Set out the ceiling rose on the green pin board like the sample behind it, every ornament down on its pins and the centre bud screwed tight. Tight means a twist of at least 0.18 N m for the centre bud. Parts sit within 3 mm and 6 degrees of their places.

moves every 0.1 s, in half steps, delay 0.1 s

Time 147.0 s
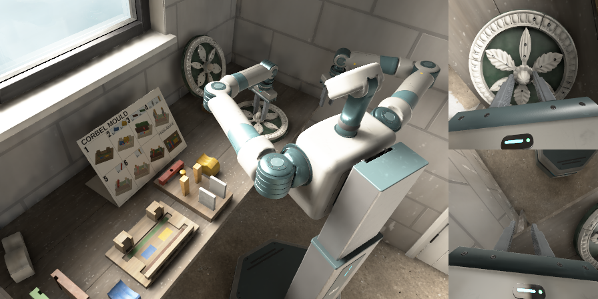C545 R648759597500600500403500474042e723683556 L562767577500600500418500557048e507693511

L498496496500358500500e506504502
L500498498500358500500
L500498496500358500500e504500500
L500498496500358500500
L500498498502360500500
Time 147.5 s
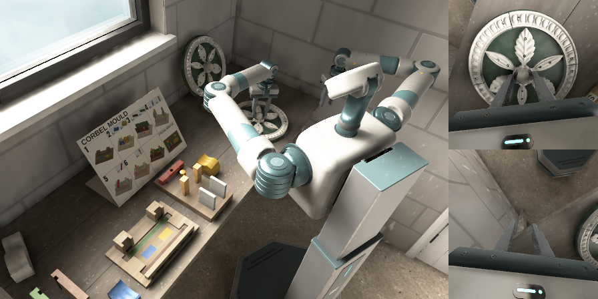C545 R648759597500600500403500474042e723683556 L562767577500600500405500468048e507693511

L500498498502364500500e502502500
L500498498500400500500
L498496498500444498460
L500496498500480498460
L498498496500496500463
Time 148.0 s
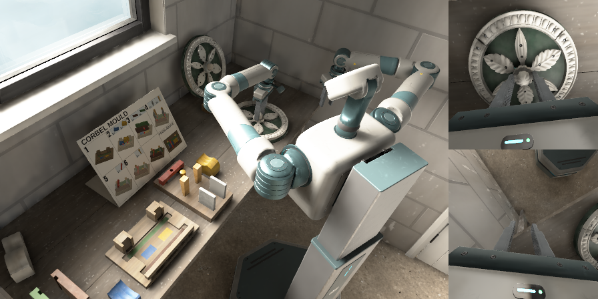C545 R648759597500600500403500474042e723684556 L562767577500600500452499412032e507694511

hold
L500498498502506500500
L500498498502542500500
L500498498500586500500
L500498498500622500500e504498500
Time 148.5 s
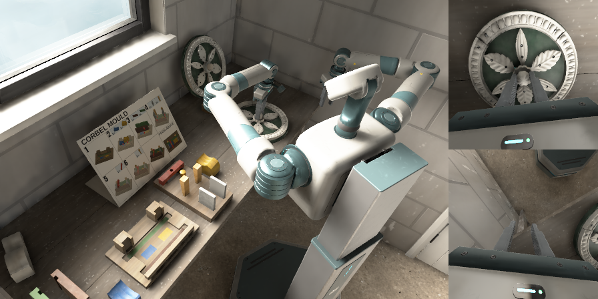C545 R648759597500600500403500474042e723684556 L562767577500600500442500418032e507694511

L500498498500636500500
L500498498500640500500
L500498498500642498500e502498500
L500498498500642498500
L500498498500642500500
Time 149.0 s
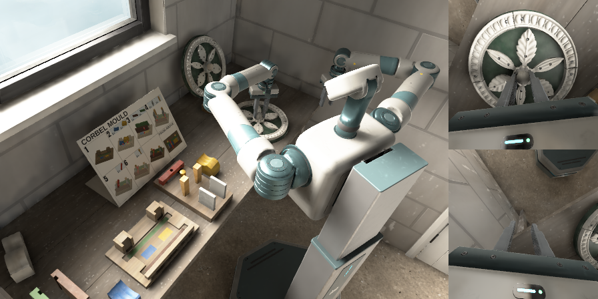C545 R648759597500600500403500474042e723683556 L562767576500600500400500503032e507693511

L500498498500642500500
L500498498500642500500e506500502
L500498498500642500500
L500498498500642498500
L502498498500642498500e502502500
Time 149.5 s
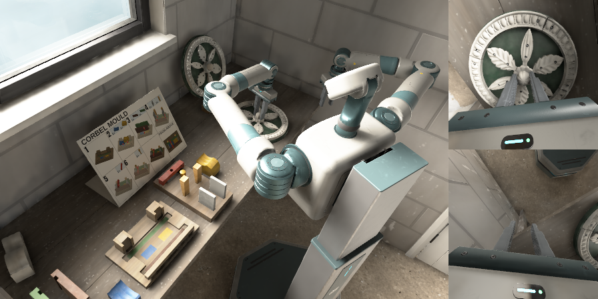C545 R648759597500600500403500474042e723683556 L562767577500600500461500592032e507693511

L502498498500642500500
L502498498500642500500
L502498496500642500500e506502502
L502498496500642500500
L500498496500640500500
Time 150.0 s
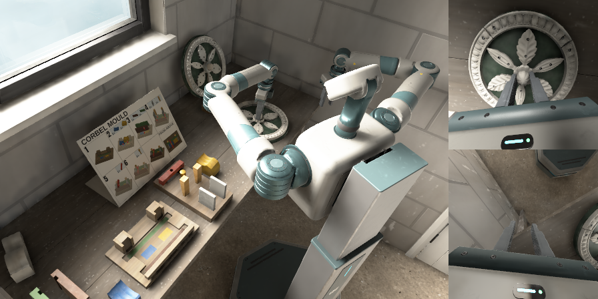C545 R648759597500600500403500474042e723683556 L562767577500600500551500586032e507693511

L500498496500622500500e508500505
L500498496500598500500
L500498496500562500500
hold
hold
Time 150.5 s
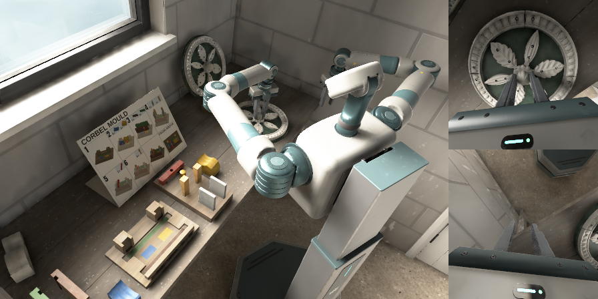C545 R648759597500600500403500474042e723682556 L562767577500600500596500529032e507693511

L500498498
hold
hold
L500498498500528500500
L500498498500550500500
L500498498500550500500
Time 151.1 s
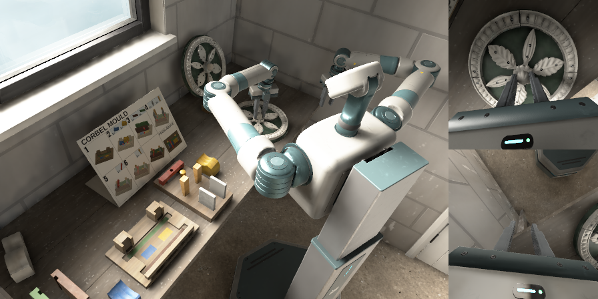C545 R648759597500600500403500474042e723682556 L562767577500600500599500516031e507693511

hold
hold
hold
hold
L500498496500502500514
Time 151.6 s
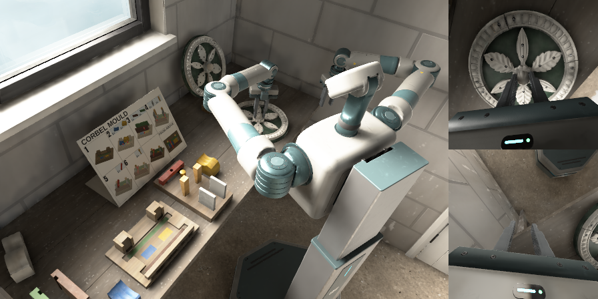C545 R648759597500600500403500474042e723682556 L562767577500600500600500504031e507693511

hold
hold
L498498498500502500500
L498492498
L498460498
L500422494500500500520
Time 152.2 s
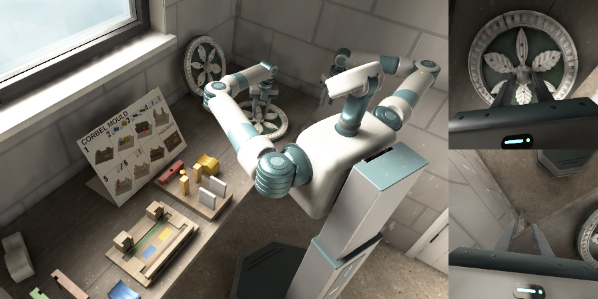C545 R648759597500600500403500474042e723682556 L562767577500600500600500503045e507692511

L501386482e494432498
L501372466500500500538e485422491
L496370448
L493378433500500500506
L491402431
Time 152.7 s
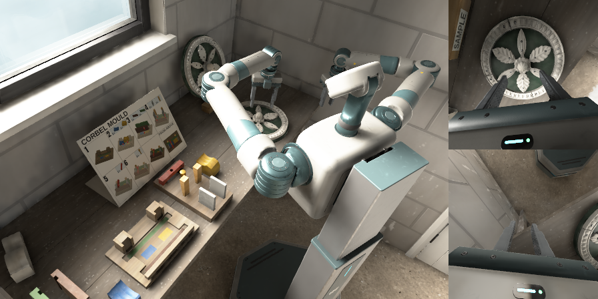C545 R648759597500600500403500474042e723682556 L562744571500600501600500503090e502677508

L493430435
L497462456
L498484476
hold
hold
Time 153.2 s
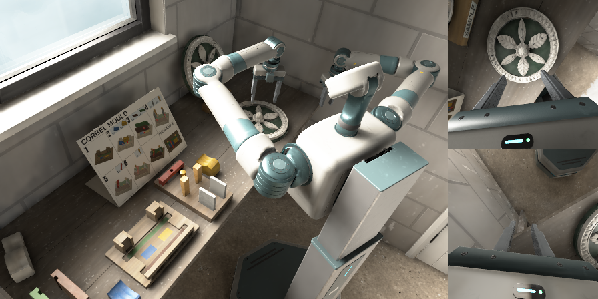C545 R648759597500600500403500474042e723682556 L561732562500600500600500503090e497672505

hold
hold
hold
hold
hold
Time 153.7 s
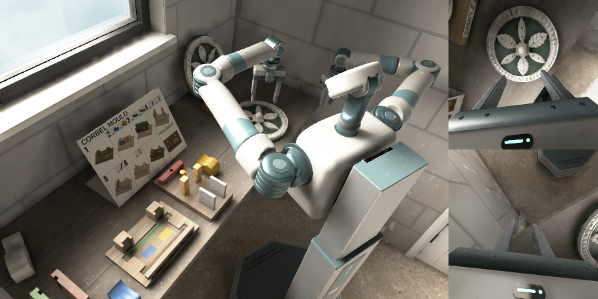C545 R648759597500600500403500474042e723682556 L561732562500600500600500503090e497672505

hold
hold
hold
hold
hold
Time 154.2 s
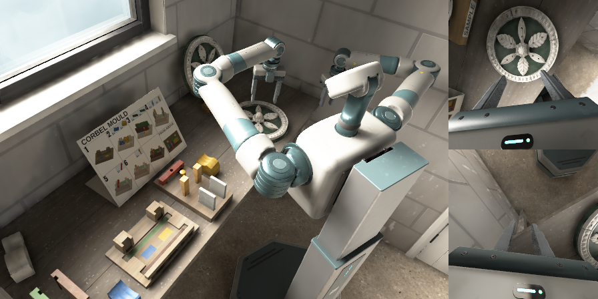C545 R648759597500600500403500474042e723682556 L561732562500600500600500503090e497672505

done
